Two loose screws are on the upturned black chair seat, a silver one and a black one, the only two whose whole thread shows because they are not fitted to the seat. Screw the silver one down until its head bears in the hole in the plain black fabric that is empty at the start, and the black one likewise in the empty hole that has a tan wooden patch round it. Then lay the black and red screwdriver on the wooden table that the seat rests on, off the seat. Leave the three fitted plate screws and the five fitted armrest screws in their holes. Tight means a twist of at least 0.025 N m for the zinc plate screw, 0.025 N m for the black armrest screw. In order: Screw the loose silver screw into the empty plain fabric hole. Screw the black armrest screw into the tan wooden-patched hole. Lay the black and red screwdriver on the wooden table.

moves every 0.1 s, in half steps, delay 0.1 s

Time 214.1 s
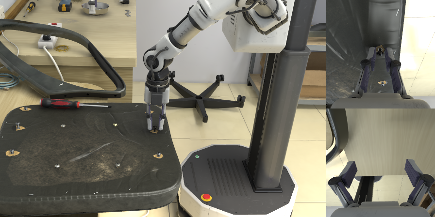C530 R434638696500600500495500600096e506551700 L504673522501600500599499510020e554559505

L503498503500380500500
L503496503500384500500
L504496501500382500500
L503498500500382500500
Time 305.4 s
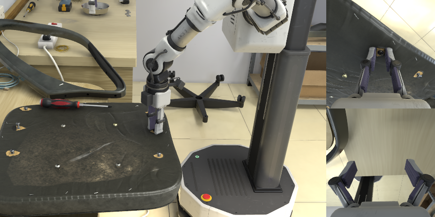C530 R434638696500600500495500600096e506551700 L504675522501600500571499429020e552560506

L501496501500382500500
L501498501500384500500
L503498503500384500500
L504498501500382500500
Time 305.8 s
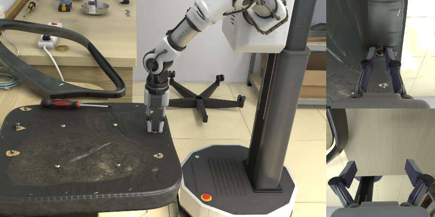C530 R434638696500600500495500600096e506551700 L504675522501600500600499510020e552560506

L504498501500380500500
L501498501500382500500
L501498501500384500500
L503498503500382500500
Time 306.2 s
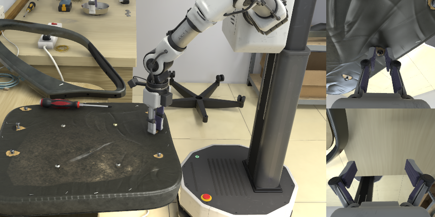C530 R434638696500600500495500600096e506551700 L504675522500600501555499584020e552560505

L503496503500382500500
L504496501500382500500
L504498501500382500500
L503498503500382500500
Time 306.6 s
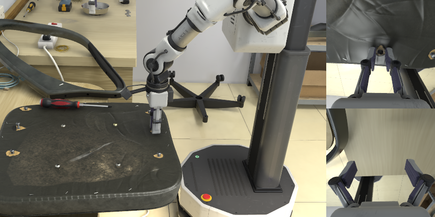C530 R434638696500600500495500600096e506551700 L504675522500600501470500595020e553560505

L501498501500382500500
L501498501499384501500
L504498501499382501500
L504498501500382500500
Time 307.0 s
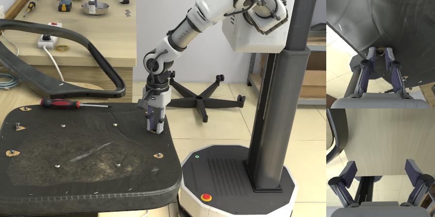C530 R434638696500600500495500600096e506551700 L504675522500600500407500538020e553560505

L501498501501382501500
L501498501500380500500
L503498503500388500500
L503500503499430501500
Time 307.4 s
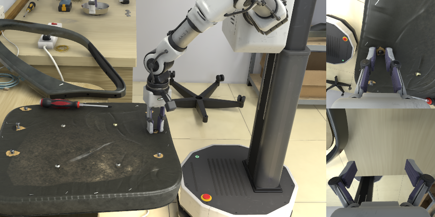C530 R434638696500600500495500600096e506551700 L504675522500600500412500452020e552560505

hold
L503500500500498500500
hold
L503500500500500500500
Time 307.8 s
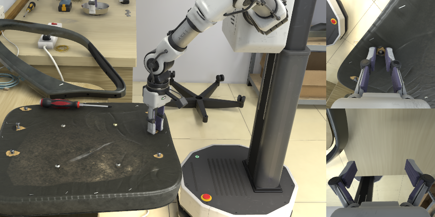C530 R434638696500600500495500600096e506551700 L504675522500600500431500428020e552560505

hold
hold
L501502501
L501502501500502500489
hold
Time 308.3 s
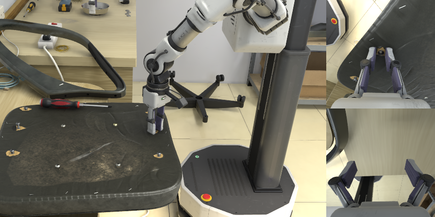C530 R434638696500600500495500600096e506551700 L504675522500600500431500427020e552560505

L501502499499500501500
hold
L503500503500508500500
L503502503500546500500
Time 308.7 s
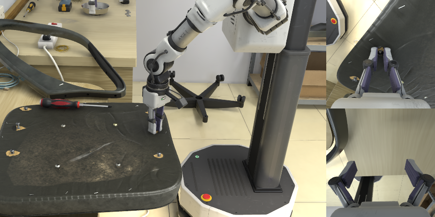C530 R434638696500600500495500600096e506551700 L504675522500600500431500428012e552561505

L503502503499588501500
L504502501499608501500
L504502501500612500500
L503502500499614499500
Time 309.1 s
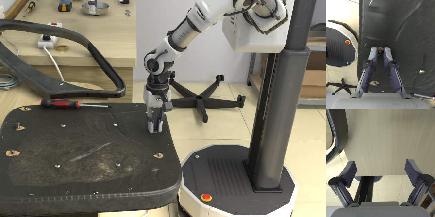C530 R434638696500600500495500600096e506551700 L504675522499600500402499481013e552561505

L503502500499614499500
L503502500500612500500
L503502500500612500500
L503502500500612500500
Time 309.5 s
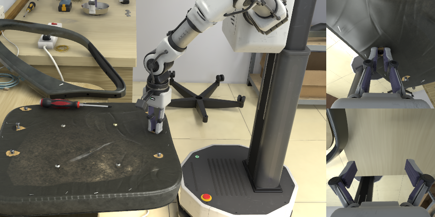C530 R434638696500600500495500600096e506551700 L504675522500600500420500560012e552561505

L503502500500610500500
L501502501500612500500
L501502501499612501500
L501502501499612501500
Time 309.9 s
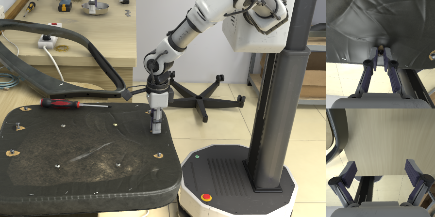C530 R434638696500600500495500600096e506551700 L504675522500600500490500599012e552561505

L501502501500612500500
L501500501500612500500
L503502503500612500500
L502502504500612500500
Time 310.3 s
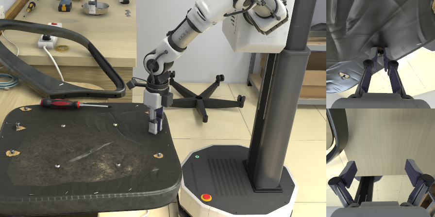C530 R434638696500600500495500600096e506551700 L504675521500600500566500575012e552561505

L502502504500612500500
L502502504500612500500
L503502503500612500500
L504502504500612500500
